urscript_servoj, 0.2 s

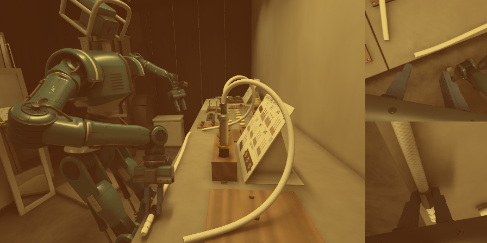R joints 41 66 -71 113 -133 91 -42, 357 -382 15, 1 -38 -93, 100 3 0, 22. L joints 47 116 -70 129 -79 45 -23, 292 423 163, 29 -19 -94, -54 -84 1, 48. Torso joints 415. Base. Camera 562 -882 388, -20 95 -23, 98 19 -7
servoj([0.7235, 1.1473, -1.2351, 1.9747, -2.3222, 1.5839, -0.7288]) # right
rq_move(205) # right
servoj([0.8276, 2.0297, -1.2237, 2.2471, -1.3774, 0.7855, -0.3975]) # left
rq_move(145) # left
set_torso([0.415])
set_base([0.000, 0.000, 0.0000])

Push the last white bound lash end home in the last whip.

servoj([0.7633, 1.2216, -1.1787, 2.0667, -2.2169, 1.6190, -0.7394]) # right
rq_move(255) # right
set_base([0.000, 0.000, 0.0001])
